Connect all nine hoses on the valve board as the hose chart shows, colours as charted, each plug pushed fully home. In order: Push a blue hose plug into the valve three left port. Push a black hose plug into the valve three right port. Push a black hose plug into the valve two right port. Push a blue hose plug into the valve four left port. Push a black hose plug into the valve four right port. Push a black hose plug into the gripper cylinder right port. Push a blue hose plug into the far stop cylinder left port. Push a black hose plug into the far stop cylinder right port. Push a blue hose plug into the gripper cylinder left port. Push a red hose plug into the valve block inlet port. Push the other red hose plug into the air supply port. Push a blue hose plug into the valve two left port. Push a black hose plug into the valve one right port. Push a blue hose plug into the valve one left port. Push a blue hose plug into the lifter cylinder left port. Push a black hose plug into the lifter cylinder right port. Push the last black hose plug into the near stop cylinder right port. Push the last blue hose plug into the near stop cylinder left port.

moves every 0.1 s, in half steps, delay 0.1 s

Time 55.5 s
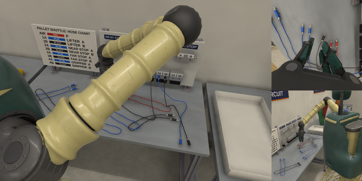C540 R463682470500600507570495571028e534560395

R481592491494490505500e500566533
R492580494e496552528
R496558498
R499532499
R499512499
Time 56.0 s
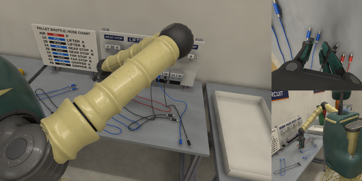C540 R459702468496600503565500576028e533572402

R500500500
hold
hold
hold
R500512500
R500526500
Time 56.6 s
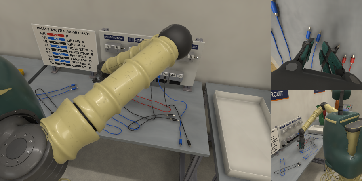C540 R459704468496600504565500576028e533573402

R501536499e500526508
R503540500e502532509
R503536500e500526508
R500526500
R499514499
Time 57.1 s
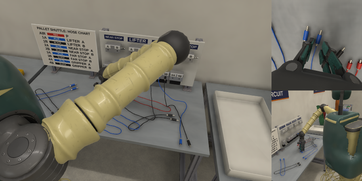C540 R460713468496600503565500576028e533579404

hold
hold
hold
hold
R499500501500502500472
hold
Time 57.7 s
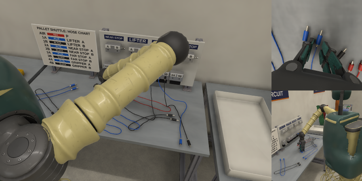C540 R460714468496600504566500575027e533579405

R499500499500500500500
hold
R500496500
R500480500
R500460500
